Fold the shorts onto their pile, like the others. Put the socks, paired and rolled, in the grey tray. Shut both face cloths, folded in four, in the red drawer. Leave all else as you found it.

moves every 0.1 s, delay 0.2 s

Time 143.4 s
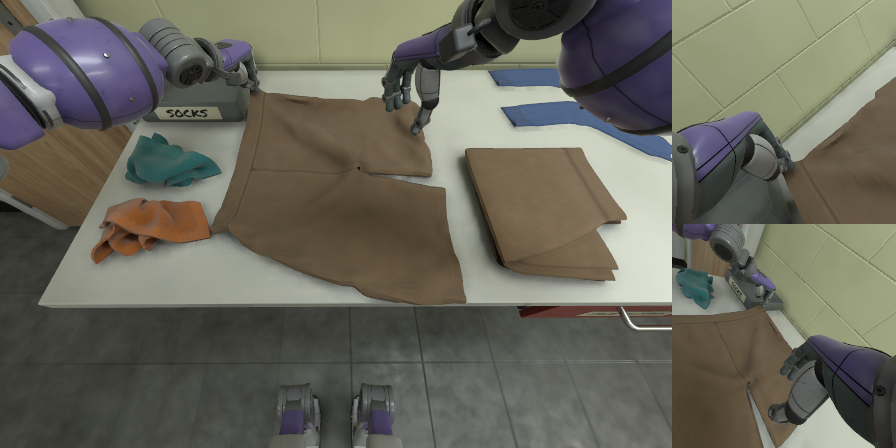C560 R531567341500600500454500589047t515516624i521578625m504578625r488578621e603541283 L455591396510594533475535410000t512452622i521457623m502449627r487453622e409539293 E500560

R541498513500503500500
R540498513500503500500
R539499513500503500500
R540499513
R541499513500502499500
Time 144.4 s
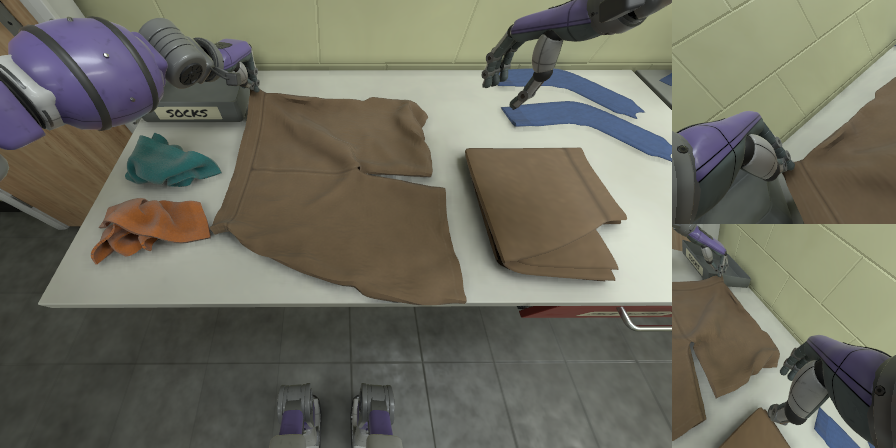C560 R574566355500600500463500593047t515516624i521578625m504578625r488578621e615537269 L455591396510594533475535410000t512452622i521457623m502449627r487453622e410539293 E500560

R536499512e501494499
R522499507501501499500e500497501
hold
hold
R500500500
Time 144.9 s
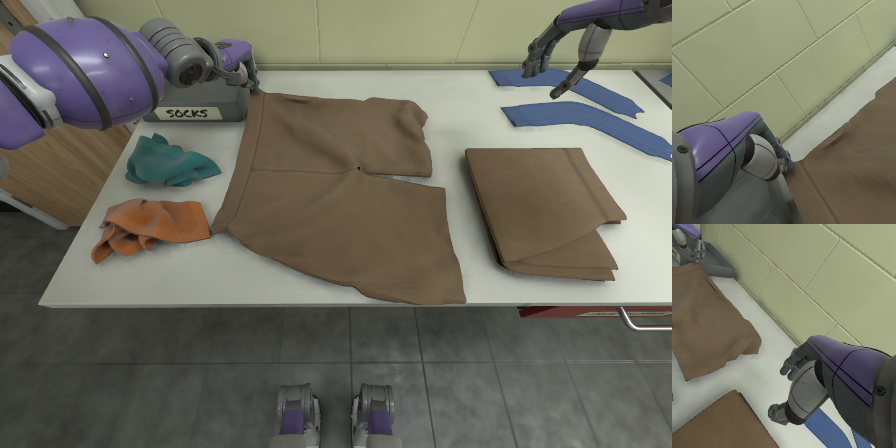C560 R591566360500600500466500594047t515516624i521578625m504578625r488578621e616535268 L455591396510594533475535410000t512452622i521457623m502449627r487453622e409539293 E500560

hold
R500500500
Rt500502500i500499500m500499500r500499500
R495504506500505501500r500497500
R489509515500511501500t501511499i500495500m500497500
R484513520500515501500t500502500i500498500m500497500
R484513520500516502500t500508499i500496500
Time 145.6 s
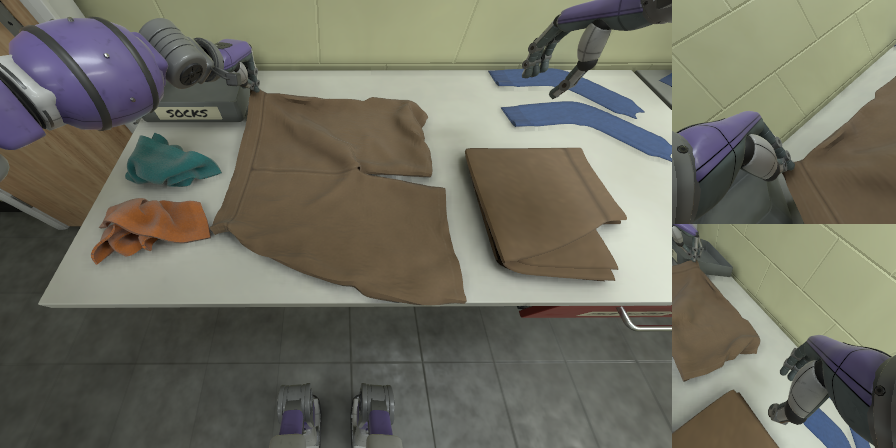C560 R590566361500600501469499595045t515517624i521577625m504577625r488577622e616535268 L455591396510594533475535410000t512452622i521457623m502449627r487453622e410539294 E500560

R484512520500515502500t499497500i500500501
R484513520501515501500
R484513520501515501500t500495501i500501500
R484513520500515501500
R484513520500516501500
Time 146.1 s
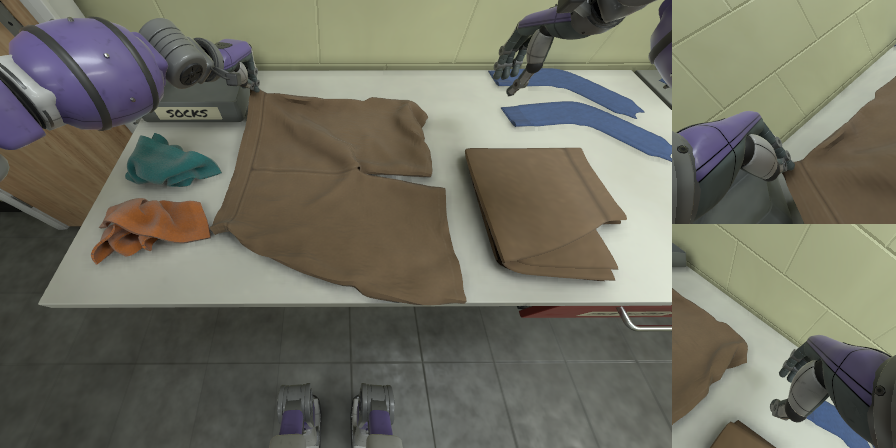C560 R581573372497600501496499600038t515522624i521574626m504574625r488575622e608539278 L455591396510594533475535409000t512452622i521457623m502449627r487453622e410539293 E500560

R484513520501516501500
R485513520501515501500
R484513520501515501500
R484513520500516501500
R484513520500516502500
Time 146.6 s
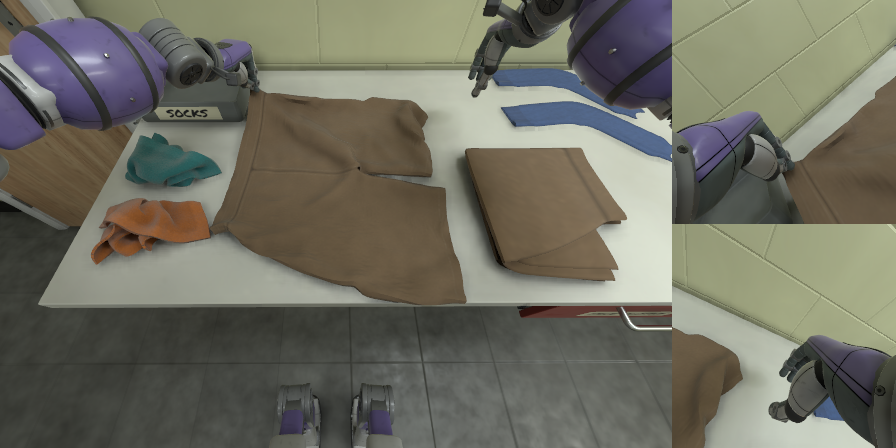C560 R573580383495600502525499597041t515519624i521575625m504574625r488575622e597542288 L455591396510594533475535409000t512452622i521457623m502449627r487453622e410539293 E500560

R484513520501515502500
R484513520501515501500
R486515516500511500500
R489517511
R492519508
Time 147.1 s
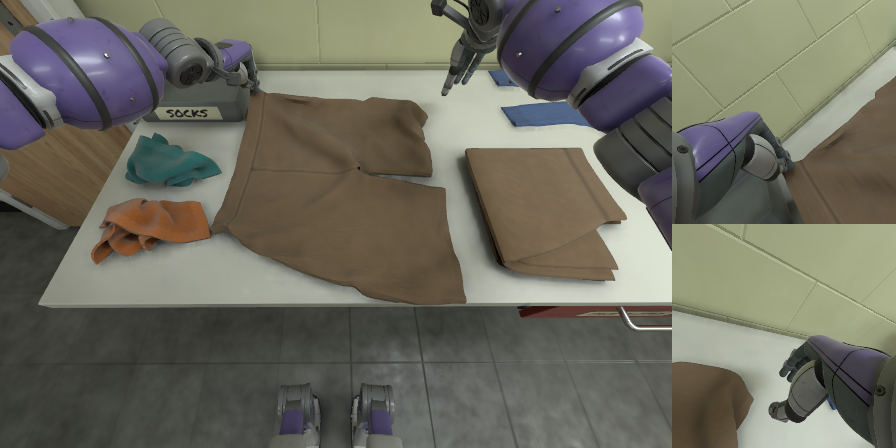C560 R565587394492600504552500586041t515519624i521575625m504574625r488575622e580544298 L455591396510594533475535409000t512452622i521457623m502449627r487453622e410539293 E500560

R493520507
R492520507
R492519507501500500500
R495517505
R498516502
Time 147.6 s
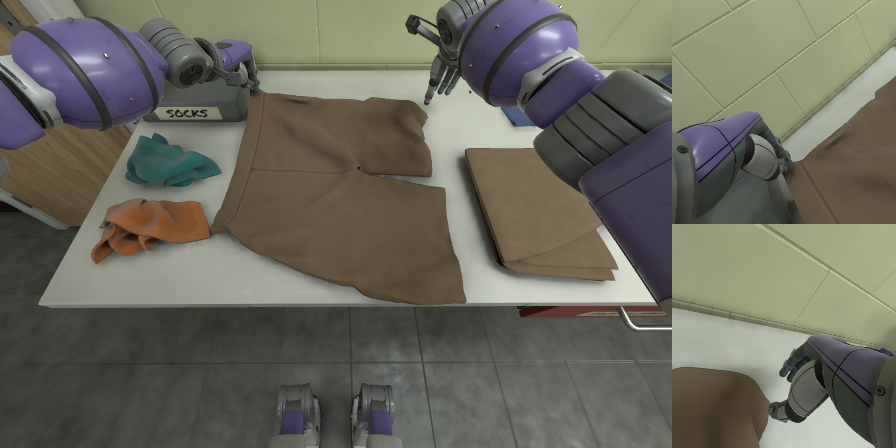C560 R560597399493600504555500584041t515519624i521575625m504574625r488575622e567545302 L455591396510594533475535409000t512452622i521457623m502449627r487453622e410539293 E500560

R500515500
R500515500
R500513500
R500509500
R500506500
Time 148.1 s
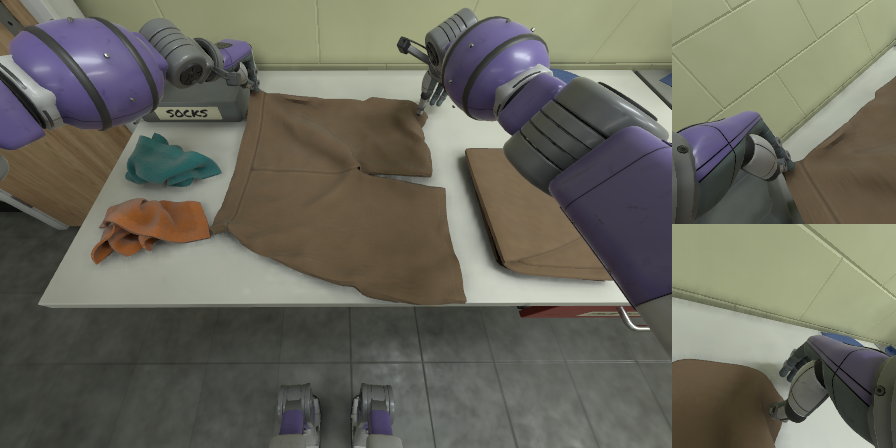C560 R558606400493600505555500583041t515519624i521575625m504574625r488575622e561548303 L455591396510594533475535409000t512452622i521457623m502449627r487453622e410539293 E500560

R500506500
R500505500
R500502500
hold
hold
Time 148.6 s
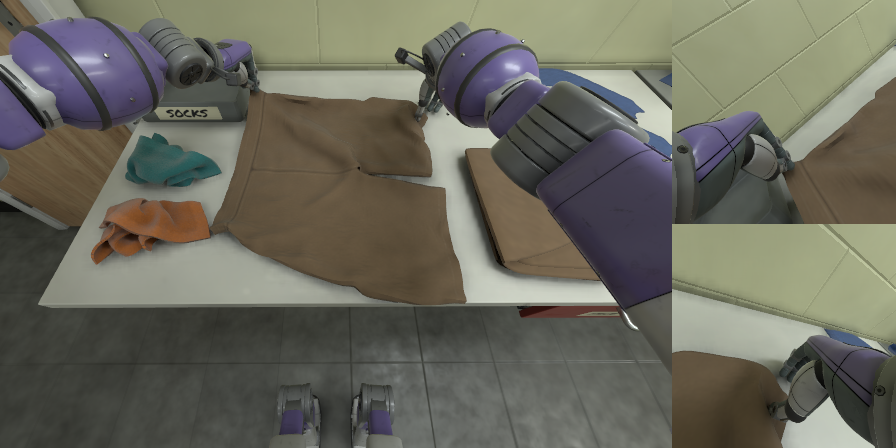C560 R558610400493600505555500584040t515519624i521575625m504574625r488575622e559548303 L455591396510594533475535409000t512452622i521457623m502449627r487453622e410539293 E500560

Rt500502500i500499500m500499500r500499500
R499500499t500506500i500495500m500495500r500495500
hold
R499501498t500505500i500495500m500495500r500495500
Rt500504500i500495500m500495500r500495500
R499501498t500504500i500495500m500495500r500495500
Rt500504500i500495500m500495500r500495500
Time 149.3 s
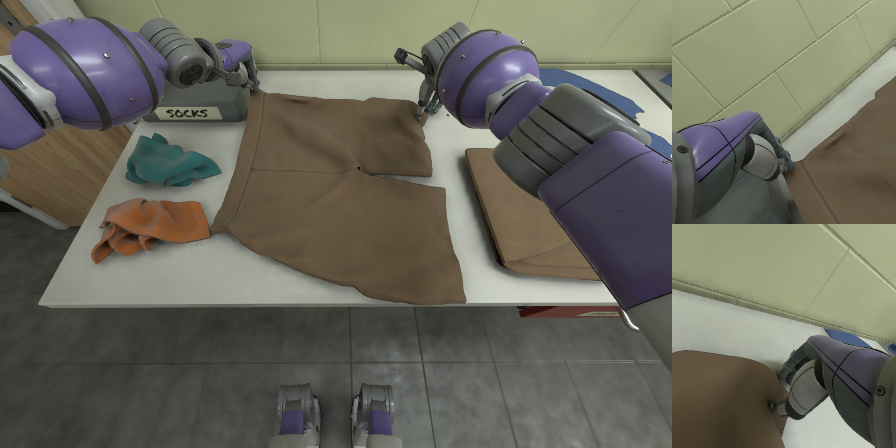C560 R558610399493600505555500584030t515524624i521570625m504569625r488570622e560549302 L455591396510594533475535409000t512452622i521457623m502449627r487453622e410539293 E500560

R499501499t500505500i500495500m500495500r500495500
R500501499t500505500i500495500m500495500r500495500
R500501499t500505500i500495500m500495500r500495500
R500501498t500505500i500495500m500495500r500495500
R499501498t500505500i500495500m500495500r500495500
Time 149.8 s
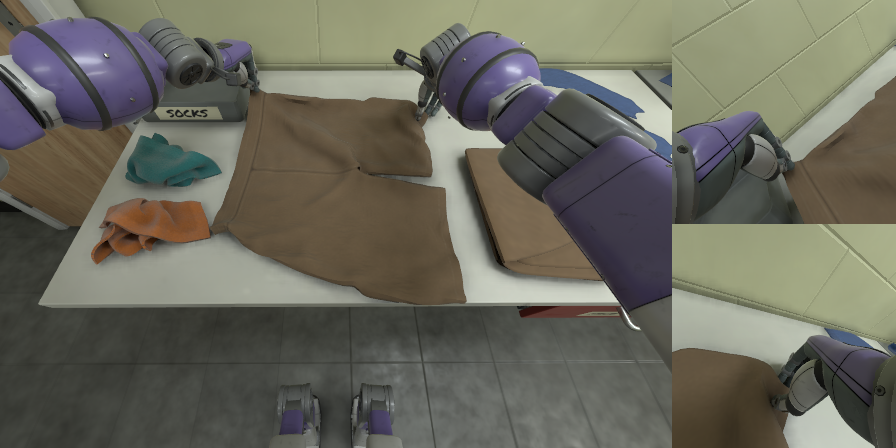C560 R557610399493600505555500584016t515530625i521562625m504561625r488562622e561550302 L455591396510594533475535410000t512452622i521457623m502449627r487453622e410539294 E500560

Rt499505500i500495500m500495500r500495500
Rt499506500i500494500m500495500r500495500
Rt500506500i500494500m500495500r500495500
Rt500507499i500494499m500495500r500495500
Rt500509499i500493498m500494500r500495500
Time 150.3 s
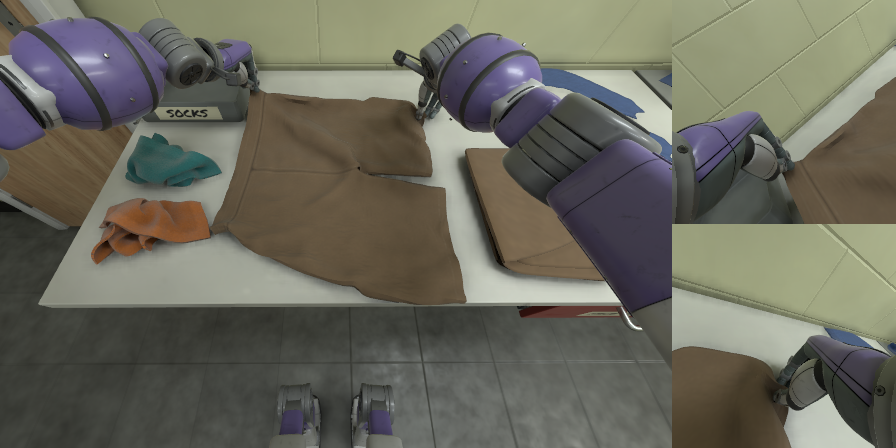C560 R557610398493600505555500583003t515536625i521555626m504554625r488555622e563550302 L455591396510594533475535410000t512452622i521457623m502449627r487453622e410539294 E500560

Rt501511497i500493498m500497499r500495500
R500502500t502527489i499484494m501493496
Rt505540479i497475489m501488493
Rt505544475i496473486m501486492
hold
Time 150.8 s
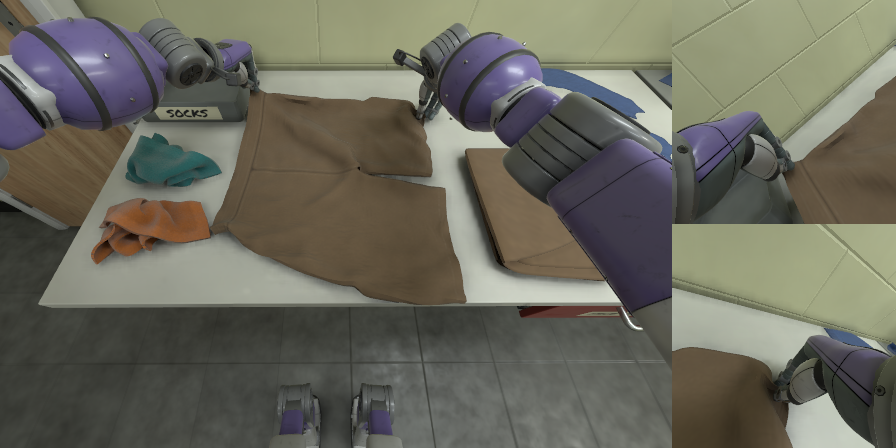C560 R557609398493600505555500583000t516538626i522552626m504552626r487547622e563550302 L455591396510594533475535410000t512452622i521457623m502449627r487453622e410539294 E500560

R500499500t505544475
R500494501e503494501
R500489502
R500485502
R500485502501498499500 L500499500
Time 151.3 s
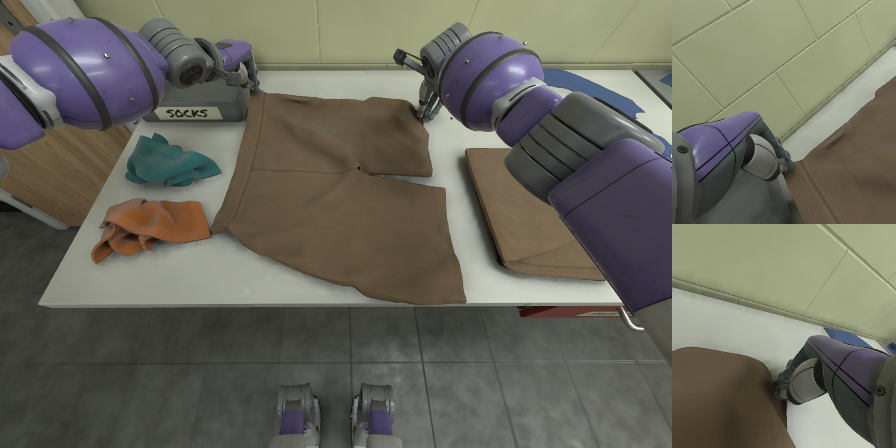C560 R557609398493600505555500583000t516540625i522552626m506551626r487547622e563550302 L455591396510594533475535409000t512452622i521457623m502449627r487453622e410539293 E500560

R500481504504492497500 L499498500
R500479505506488495500 L499497500
R501479504507487494500 L498497499
R500479505507487494500 L498497499
R500478505507487494500 L498497499
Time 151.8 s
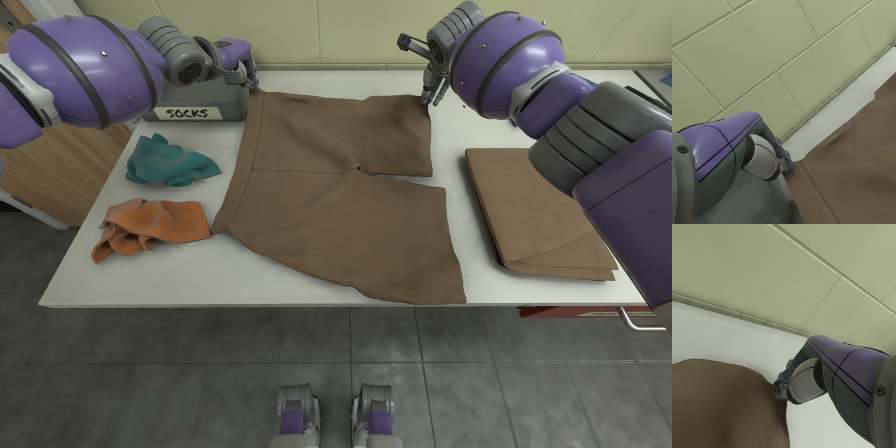C560 R557600400496599509546493588000t516540625i522552626m506551626r487547622e569547301 L454590396510594533475535410000t512452622i521457623m502449627r487453622e409538293 E500560

R499478505507487494500 L499498500
R500479505508487494500 L499498500
R501479502507488496500 L498495497499500501500
R501477496504490498500e520491494 L497491493
R500475492503492499500 L497487490499500500500
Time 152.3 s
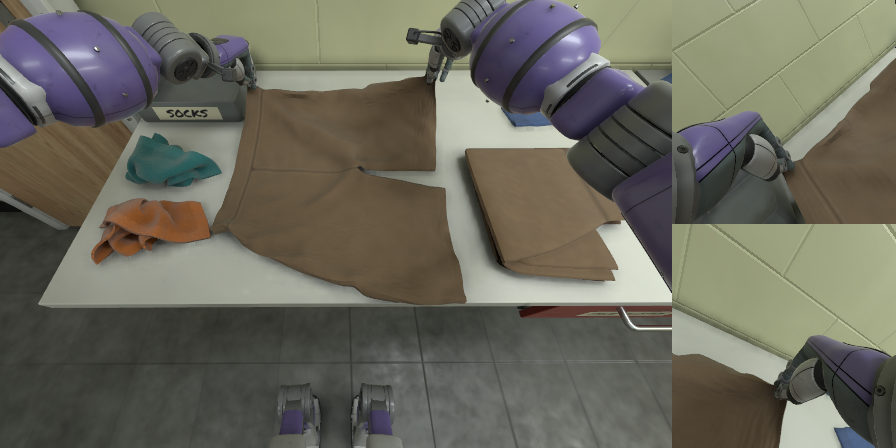C560 R558588403504597523522477595000t516540625i522552626m506551626r487547622e578546298 L454589396510594533475535410000t512452622i521457623m502449627r487453622e409538293 E500560

R499475490502493500500 L497486489498500500500
R499475490502492500500 L498486488
R500475490502492500500 L498487488498500501500
R500476488501493500500 L497486488498500501500
R499478484499495501500 L497486485497500501500
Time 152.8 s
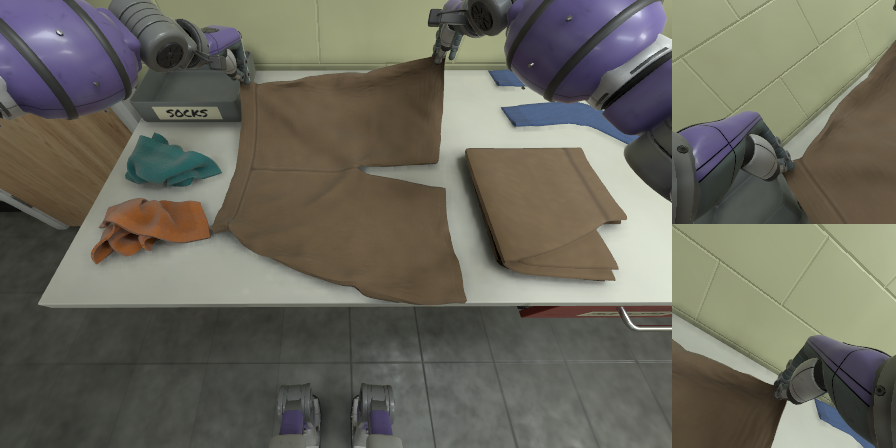C560 R557575400502596529506470595000t516540625i522552626m506551626r487547622e588541294 L452582391509595531475532409000t512452622i521457623m502449627r487453622e404534290 E500560

R499480480498497501500 L496488482496500501500
R500481479498498500500 L497488481495500501500
R500481479498498500500 L497489481495500501500
R499480479497498500500 L497488481495500501500
R499482478496498500500e511487492 L497490482495500501500e491489492
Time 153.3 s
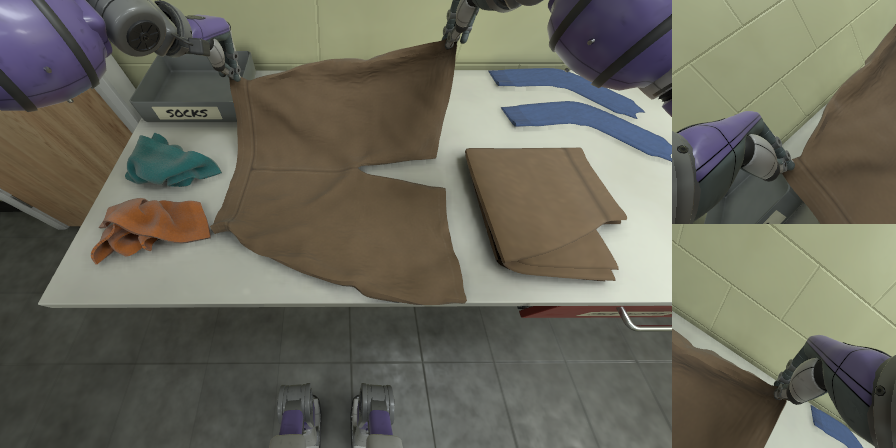C560 R557563391500596529498471596000t516540625i522552626m506551626r487547622e596538290 L450576382507597525474526407000t512452622i521457623m502449627r487453622e398530286 E500560

R499484475495498500500 L497492482496500501500
R499487473495498500500 L497495481497500501500
R499489472494498499500 L496496481497500501500
R498488472494498499500 L496496481496500501500
R498488472494498500500 L496496481496500501500
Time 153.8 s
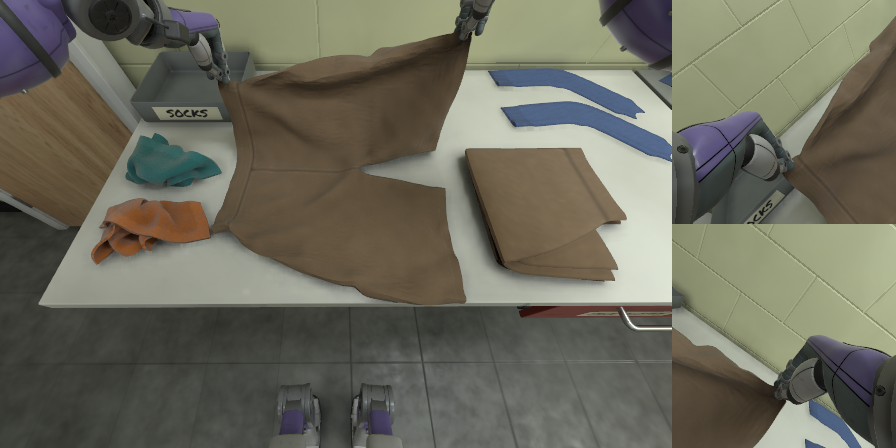C560 R556554378499597523495477597000t516541625i522552626m506551626r487547622e603533285 L449571372505598518474519405000t512452622i521457623m502449627r487453622e393526281 E500560

R499491477495499500500 L497497485
R500494488 L499498492
L499500498499500500500
R500500501
hold
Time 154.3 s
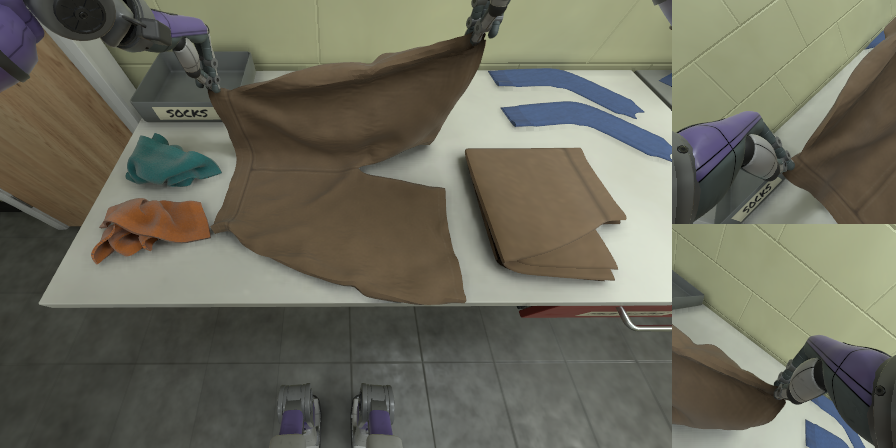C560 R556549365499599515492485599000t516541625i522552626m506551626r487547622e607530282 L447569364504599514474515405000t512452622i521457623m502449627r487453622e390525276 E500560

L500499500
hold
L500499500
hold
hold
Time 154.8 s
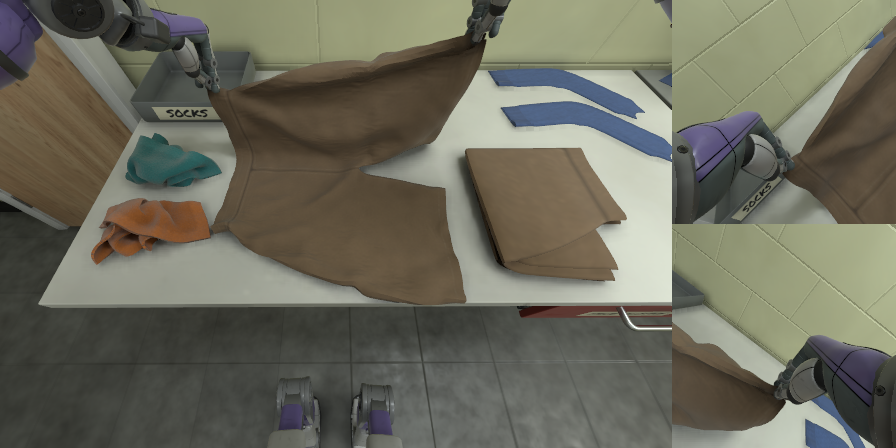C560 R556549365499599514492486599000t516541625i522552626m506551626r487547622e607530281 L447569363504599513474514404000t512452622i521457623m502449627r487453622e390525276 E500560

hold
B496500500
B484500500
B468500500
B455500500
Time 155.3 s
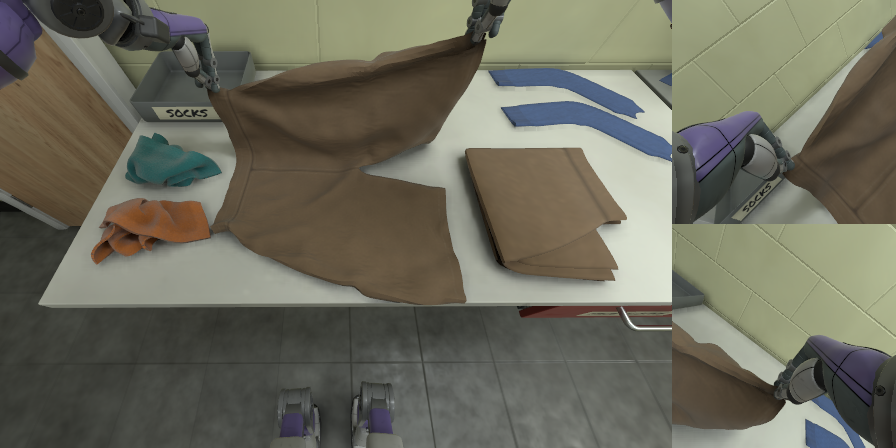C560 R556550365499599514492486599000t516541625i522552626m506551626r487547622e606530281 L447569363504599513474514404000t512452622i521457623m502449627r487453622e390525276 E500560

B449499500
B452499500
B465500500
B482500500
hold
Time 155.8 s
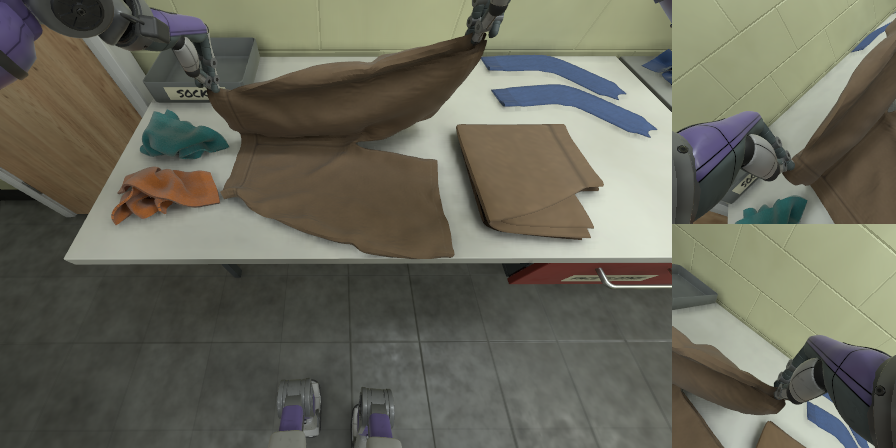C560 R556549365499599515492485599000t516541625i522552626m506551626r487547622e606530283 L447569364504599514474514404000t512452622i521457623m502449627r487453622e390525277 E500560

hold
hold
hold
hold
hold
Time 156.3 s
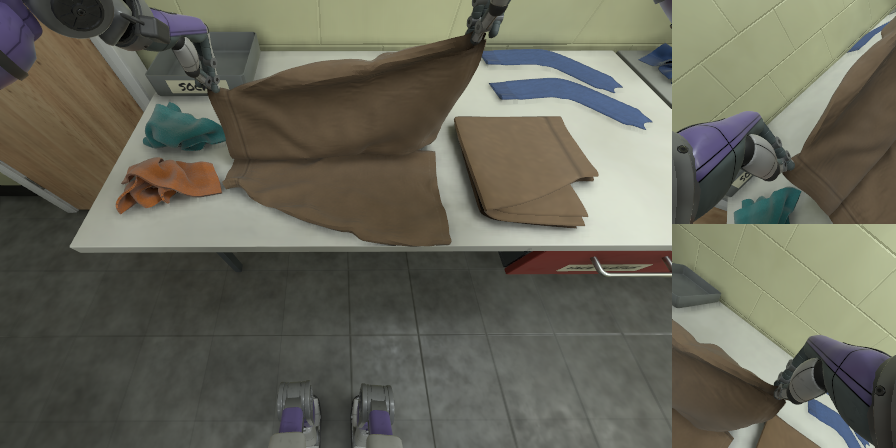C560 R556550365499599514492486599000t516541625i522552626m506551626r487547622e606530281 L447569363504599513474514404000t512452622i521457623m502449627r487453622e390525276 E500560

hold
hold
R499507485497497499500 L499505493499500500500
R499514471495493499500 L498510487498500501500
R499517465494492499500 L497512484498500501500
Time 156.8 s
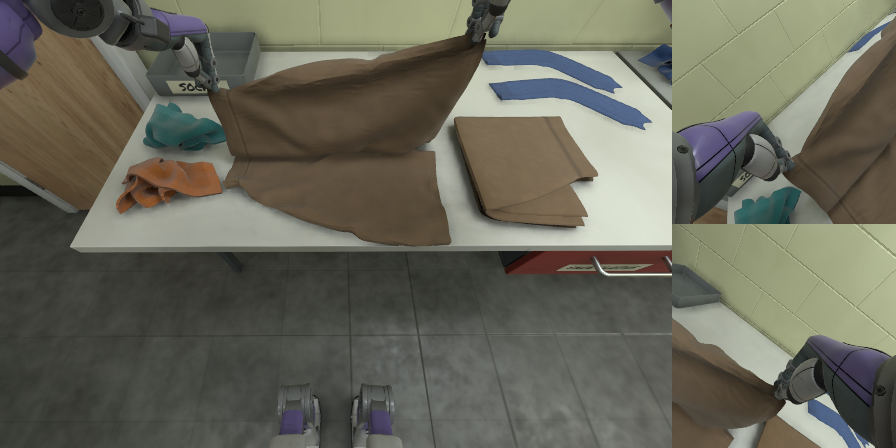C560 R556549365499599514492486599000t516541625i522552626m506551626r487547622e606530281 L447569363504599513474514404000t512452622i521457623m502449627r487453622e390525276 E500560

R499517465493492499500 L497511484498500501500
R498518465493492499500 L497512484498500500500
R498518466493492499500 L497512485497500500500
R498522467494492499500 L498513486497500501500
R499526468495492499500 L498515488496500501500
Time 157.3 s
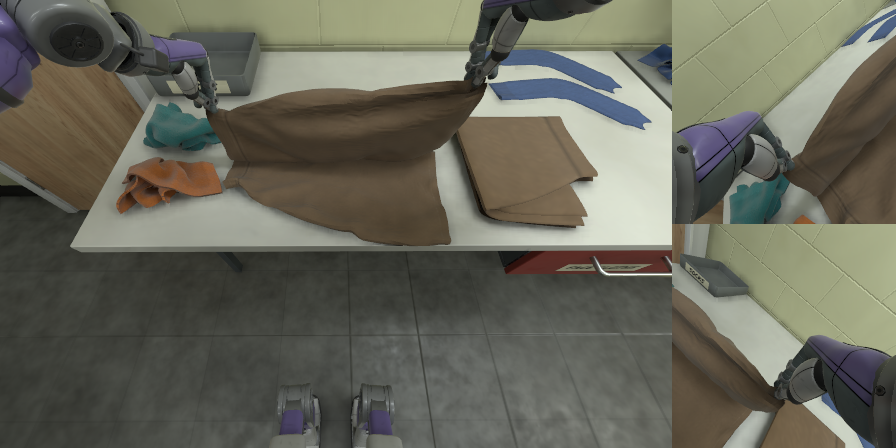C560 R555558348500600504479496598000t516541625i522552626m506551626r487547622e613532273 L445575355503599510474510404000t512452622i521457623m502448627r487453622e387527272 E500560

R499529469495492499500 L499516488496500501500
R498529469496492498500e510501481 L499515488496500501500
R498528469496493498500 L499515488496501501500
R499528470496493499500 L498516489496501501500
R499533471 L499519489498500501500
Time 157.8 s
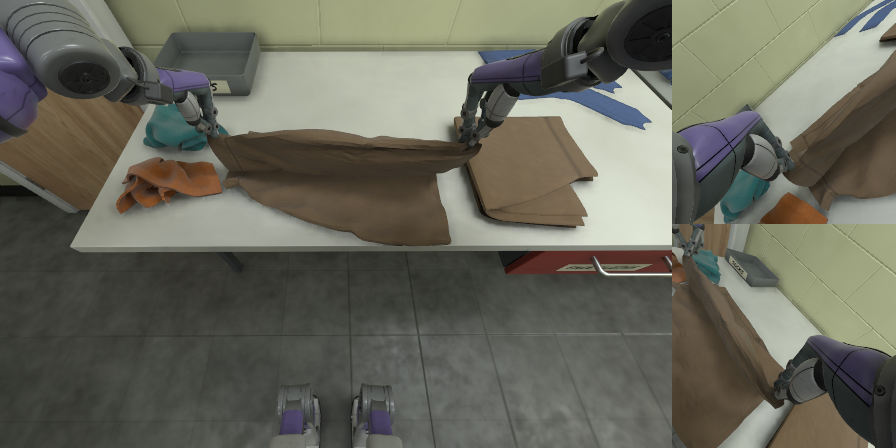C560 R554572330502600495464505593000t516541625i522552626m506551626r487547622e619534262 L445583348501600503474504404000t512452622i521457623m502448627r487453622e385529269 E500560

R499536472 L499521489
R498537472 L499522488e497504494
R498535474 L499522489
R499522484 L499513494
R500508494 L500505498
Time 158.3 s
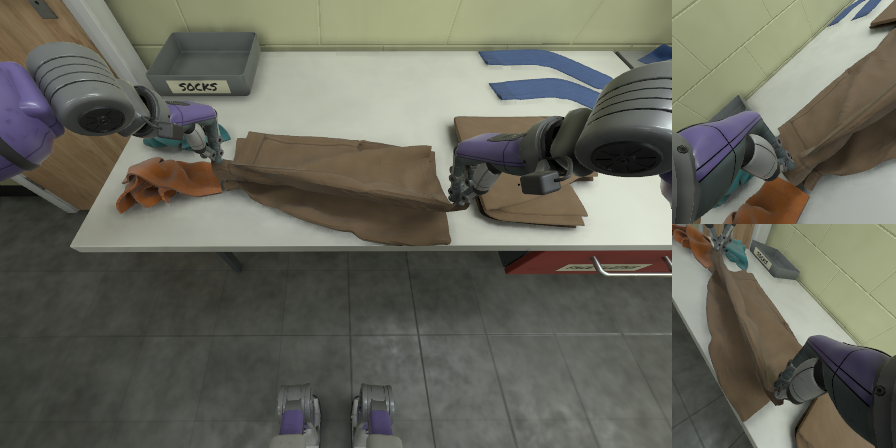C560 R553590314504600492459509591000t516541625i522552626m506551626r487547622e623537252 L444593342500600500473500404000t512452622i521457623m502448627r487453622e384531267 E500560

hold
hold
L499499500
hold
hold
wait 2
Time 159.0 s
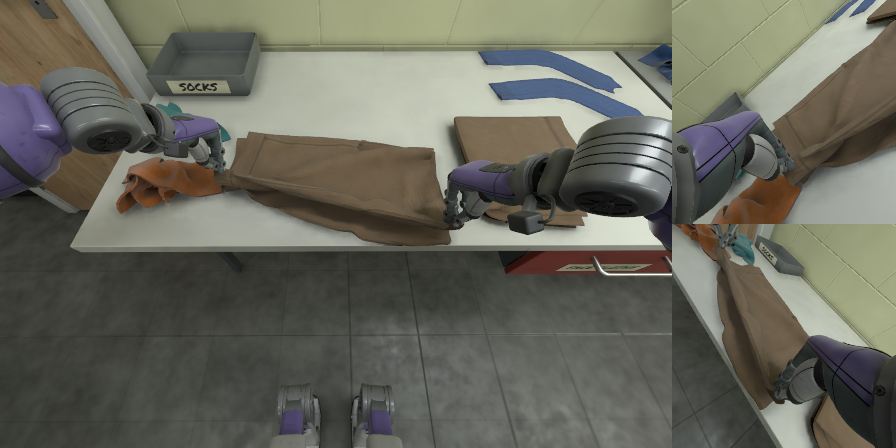C560 R552596310503600492459509591000t516541625i522552626m506551626r487547622e623537250 L444597340500600500473500404000t512452622i521457623m502448627r487453622e384532266 E500560

hold
R499503498504494500500 L501502498506501500500
R498507496509490501500 L502504496513503501500
R497509493511488501500 L503505495516504501500
R497509493511488501500 L503504495516504501500
R497509494511487501500 L503505495516504500500
R497509494512488501500 L503505495515504500500
